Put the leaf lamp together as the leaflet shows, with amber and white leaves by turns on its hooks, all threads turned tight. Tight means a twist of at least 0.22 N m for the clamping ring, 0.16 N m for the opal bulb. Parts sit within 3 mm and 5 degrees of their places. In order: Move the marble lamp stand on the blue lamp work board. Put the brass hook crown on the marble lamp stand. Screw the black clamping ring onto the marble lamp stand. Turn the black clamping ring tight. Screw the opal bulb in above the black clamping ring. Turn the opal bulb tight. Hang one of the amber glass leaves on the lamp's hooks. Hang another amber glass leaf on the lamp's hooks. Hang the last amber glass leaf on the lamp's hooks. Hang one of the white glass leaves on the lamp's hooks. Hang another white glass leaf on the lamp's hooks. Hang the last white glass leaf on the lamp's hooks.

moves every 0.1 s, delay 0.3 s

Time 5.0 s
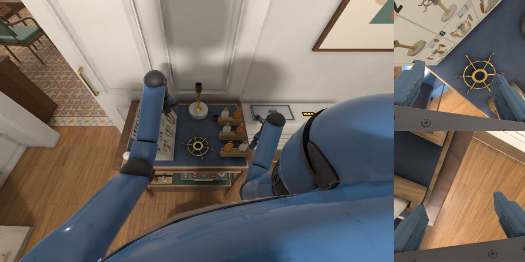C557 R583696365501600507582495557094e550651288 L462653374501600505582497557094e453622297

hold
R499494506502498499500 L499500494504500500500
R498485515506496497500 L497500484510500499500
R493475522510495496500 L494500473515500498500
R484466526512494496500 L492499464518499498500
R474461526512496497493 L492499460518499498500
R464460524511498499500 L493499462517500498500
R457464524511500501488 L495500473512500498500
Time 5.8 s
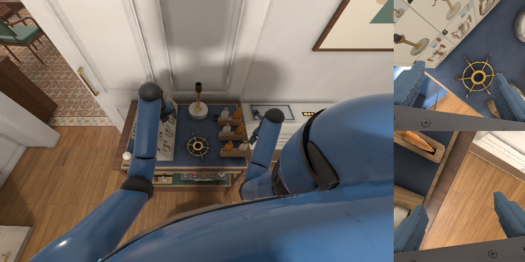C557 R581688372505598518578485561094e550650289 L460653366502598522581486556094e451632286

R453469524510501504500 L498501488505500499500
R450476527510501507487
R447484532510500510500
R447492535510499512495
R449499537511497514500
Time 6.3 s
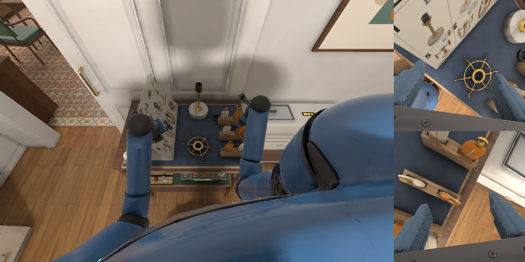C557 R559668386503592538577474558076e547650293 L458653352505590543581471552094e449646263

R450504540512496516493 L500499499
R452509542512495518500
R454512543514494521496
R456514543517493525500
R462512538518493526500
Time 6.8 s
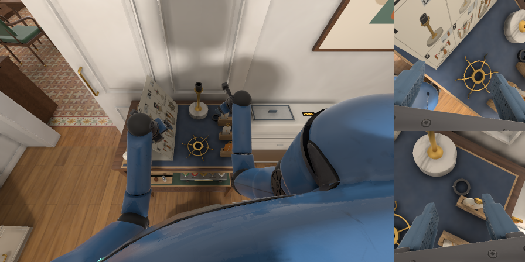C557 R530667406479581555580482557064e544649298 L458653352505591542581472552094e449646263

R471509530517494524500
R484506519512497517500
R496503508506499507500
hold
R501499500
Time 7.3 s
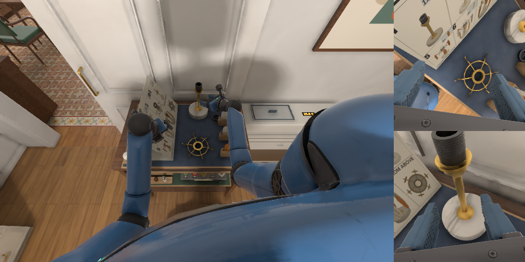C557 R509673425444546568577499564060e543647304 L458653352505591542581472552094e449646263

hold
R496503506
R488508515
R482511522500500501500
R482512523
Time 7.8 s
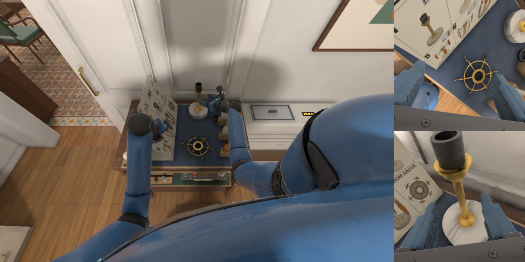C557 R508673427442543569577500564060e543646306 L458653352505591542581472552094e449646263

R484510520
R487508515
R492505509
R497502504
hold
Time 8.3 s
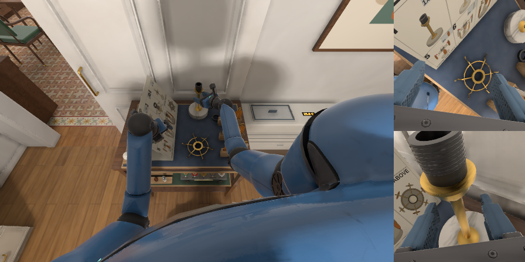C557 R500679437441542569577501564060e541641317 L458653352505591542581472552094e449646263

hold
hold
R500500499500500500460
R500500499500500500460
R500499500500500500460
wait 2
R500500499500500500460
